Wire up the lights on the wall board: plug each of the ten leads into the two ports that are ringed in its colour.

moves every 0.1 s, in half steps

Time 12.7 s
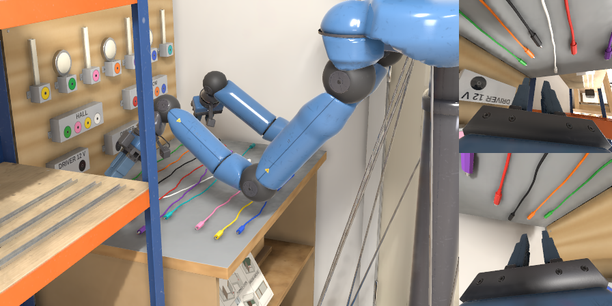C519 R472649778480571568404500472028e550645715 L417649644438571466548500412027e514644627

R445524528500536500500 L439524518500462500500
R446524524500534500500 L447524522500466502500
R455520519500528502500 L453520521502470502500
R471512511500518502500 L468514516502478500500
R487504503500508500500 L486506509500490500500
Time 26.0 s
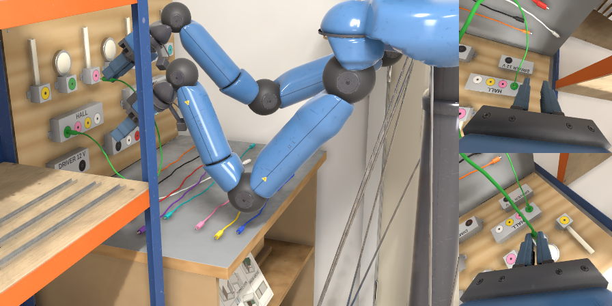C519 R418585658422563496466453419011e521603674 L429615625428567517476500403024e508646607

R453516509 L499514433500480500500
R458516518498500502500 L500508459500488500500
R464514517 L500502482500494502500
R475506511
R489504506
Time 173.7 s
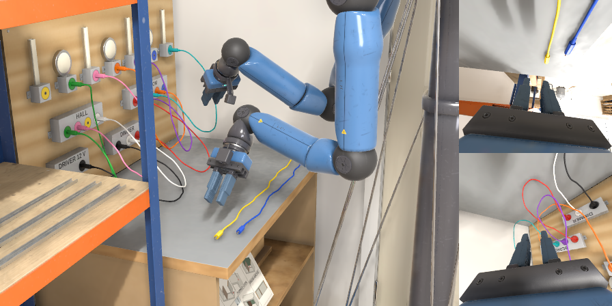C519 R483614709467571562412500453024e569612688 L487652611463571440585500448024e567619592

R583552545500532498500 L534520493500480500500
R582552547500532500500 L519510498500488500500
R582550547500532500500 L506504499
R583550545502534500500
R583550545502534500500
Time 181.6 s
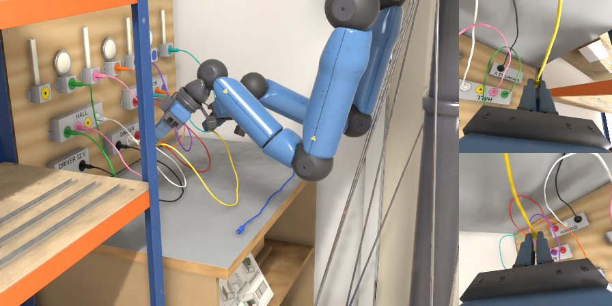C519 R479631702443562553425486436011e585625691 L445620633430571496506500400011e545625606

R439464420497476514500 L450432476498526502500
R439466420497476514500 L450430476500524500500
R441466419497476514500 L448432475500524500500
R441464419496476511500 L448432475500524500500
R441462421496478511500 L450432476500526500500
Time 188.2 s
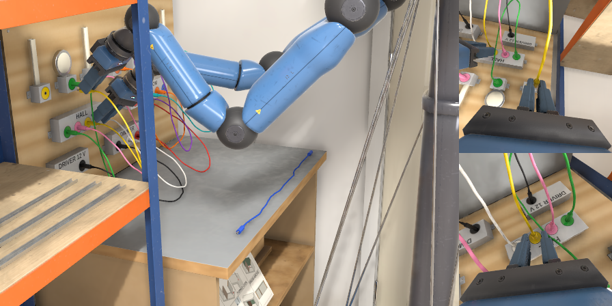C519 R408617674427568504464466413024e531588684 L413584626435571527461500408011e501603604

R576486468 L448510534502500500500
R585490464 L452514525
R591492461 L455514519
R586502466504504499500 L464512515
R576518477509506498500 L475508511
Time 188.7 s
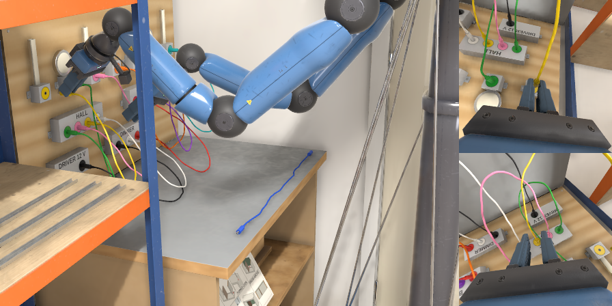C519 R432614664427568506463467413024e547605680 L398588634435571528461501408011e496597608

R561540490513510495500 L485506505
R546562503518516491500 L493502503
R539576510523520488500
R536582513525522487500
R532576515523520488500
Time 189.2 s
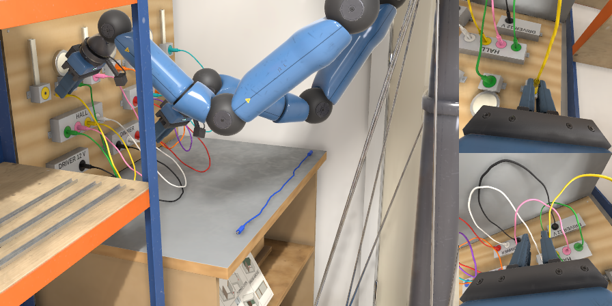C519 R446631665435571529448487416024e555610676 L396589635435571528461501408011e496597608

R526566511518518489500
R521548508514512491500
R511526506509506496500
R504510503502504498500
R502502500500502498500
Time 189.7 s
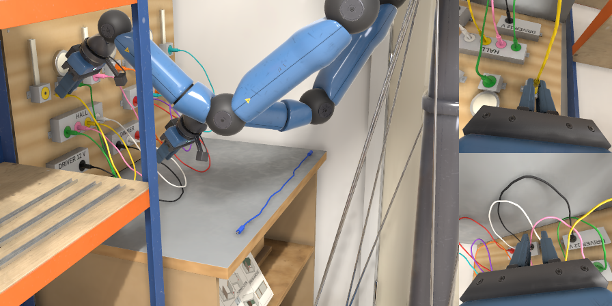C519 R450643667443570543439500421024e556610674 L396589635435571528461501408011e496597608

hold
hold
hold
hold
L491498504
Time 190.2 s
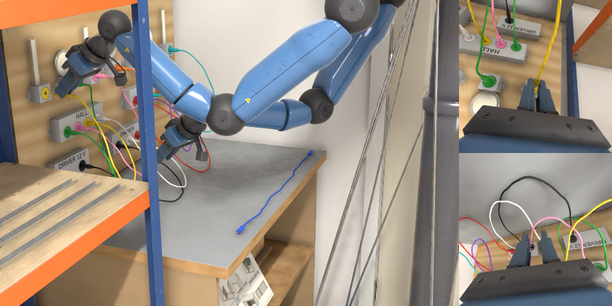C519 R450643667444571544439500421024e556610674 L396589635435571528461501408011e496597608

L482498507
L478498510498500500500
L478500510
L482498509
L484500507
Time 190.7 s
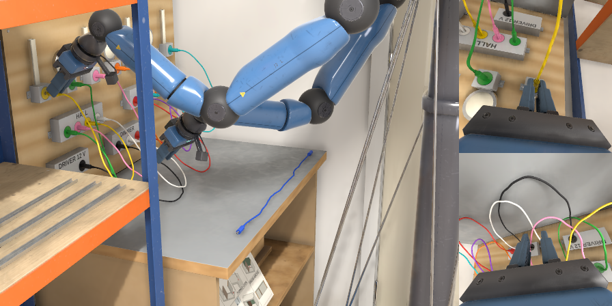C519 R450643667444571544439500421024e556610674 L390589638435571527461500408011e493593609

L480500506
L478500508
L476500509
L474500509501498504500
hold
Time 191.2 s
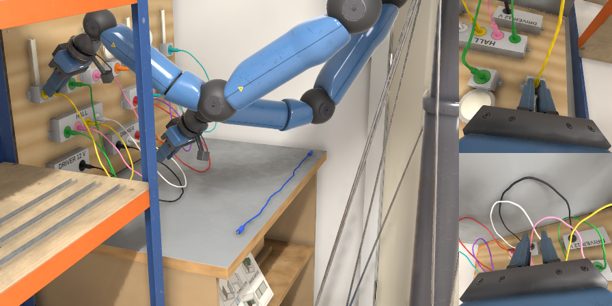C519 R451642667444570544439500421024e556610674 L388589639437573527461500408011e490589610

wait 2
L492500500500500502500
L500498498500500500513
hold
L500498500
L500498500
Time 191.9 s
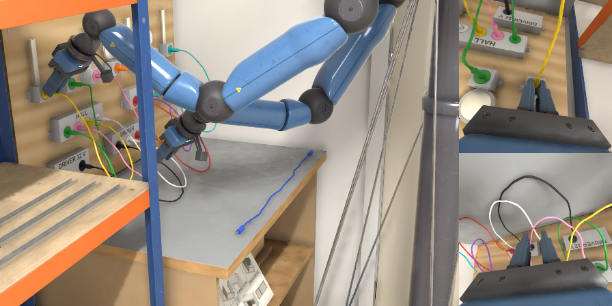C519 R450643667444571544439500421024e555610674 L388589639437573527461500408013e490590610

hold
hold
R502500500 L502500500
R514500511500502500500 L509494496
R532500523500506500500 L520486492
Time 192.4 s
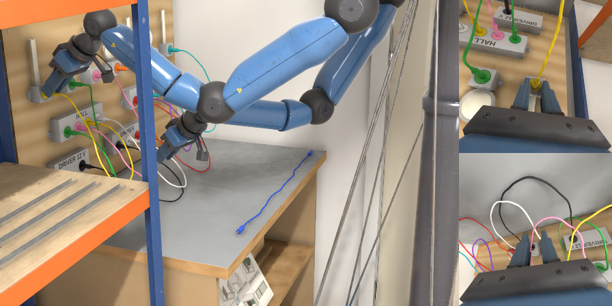C519 R451643668445571544438500421024e557611675 L388589638437573527461500408024e491590610

R553500541500510502500 L540480484
R570500555500514500500 L560478477
R579500563500518500500 L575482470500498500500
R583502564500518500500 L586488466
R583502566500518500500 L590504467500492500500
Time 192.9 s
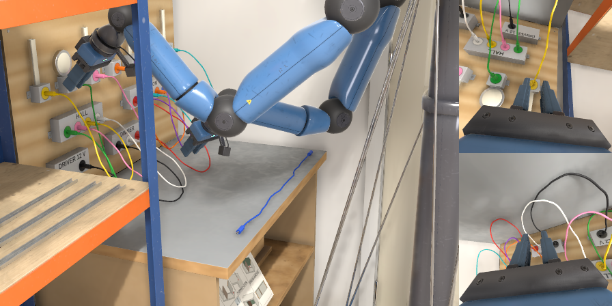C519 R470643683450571550428499430024e572620682 L405584632436572526462500407024e498599607

R581502565502518500500 L587522473500486500500
R583502566502518500500 L586542479500480498500
R583502566500518500500 L585554483500474498500
R583502566500518498500 L585558483500472500500
R583502564500518498500 L585558485500472500500
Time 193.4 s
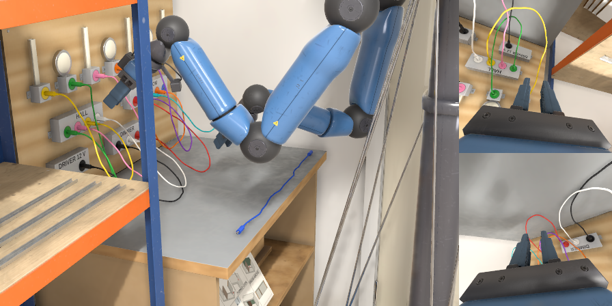C519 R491644699458571557419499441024e590626691 L427593626432572515479501402024e518615606

R583502564500518500500 L585558483498472500500
R583500564502518500500 L583558482498472500500
R581502563502518500500 L583558482500472500500
R581502563500518500500 L585558483500472500500
R583502564500518498500 L585558485500472500500
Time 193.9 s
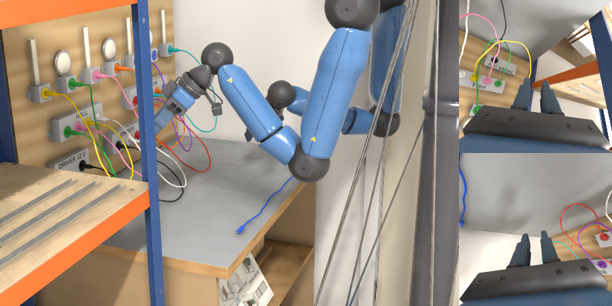C519 R516644718469571563410499457024e609627697 L453611620431572494509500400024e546625603

R583502564500518498500 L583558484500472500500
R581502563502518500500 L583558482500472500500
R581500563502516500500 L583558482500472500500
R581500561500516500500 L583558482500472500500
R581502561500518500500 L583558484500472500500
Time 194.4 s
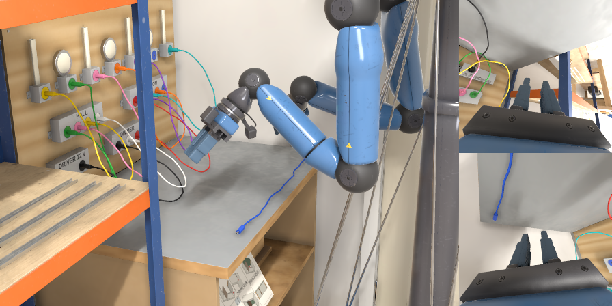C519 R537645735479571567404499471024e628624695 L474626616434571477533500406024e571627591

R581502563502518498500 L583558484498472500500
R578502561502516498500 L583558484500472500500
R564502548500514500500 L578554485500474500500
R548500536500510500500 L568548485500478500500
R526500522502506500500 L547534489500484500500
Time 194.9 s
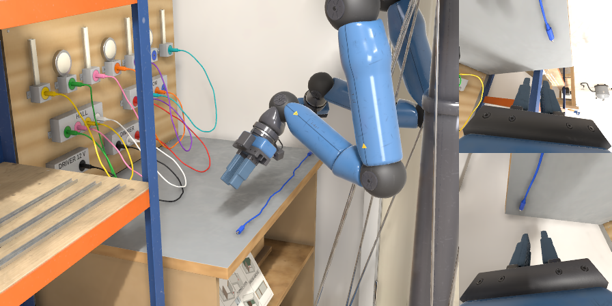C519 R558645751490571569401499486024e638620684 L498642611441570459557500418024e580623575

R509500508 L526518495500490498500
L511506498
hold
hold
hold
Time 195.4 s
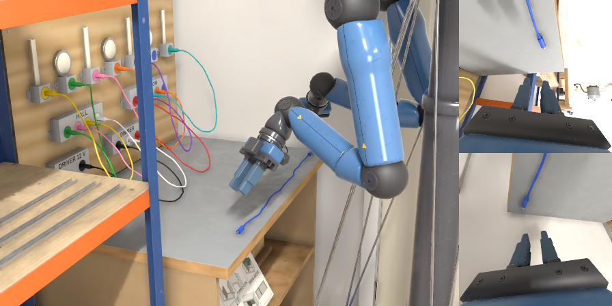C519 R559645752490571570401500487024e638620683 L501645610444571457561500421024e580622573

R500494500 L500496500
R500482500e498484500 L500482500e498482500
R500466500e498466500 L500466502e498466500
R500454500e498458500 L500454502e498458502
R500452500e498460500 L500450500e498460502
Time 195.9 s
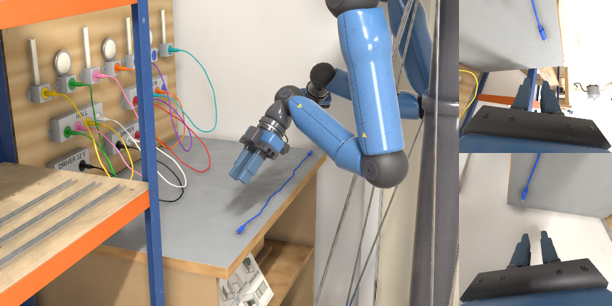C519 R559638752491571570401500487024e638614683 L502638611444571457561500420024e579617573

R500456500e498460500 L500454500e500460502
R500464500e500460500 L500464500e500460498
R500476500e502464498 L500480500e503464496
hold
hold
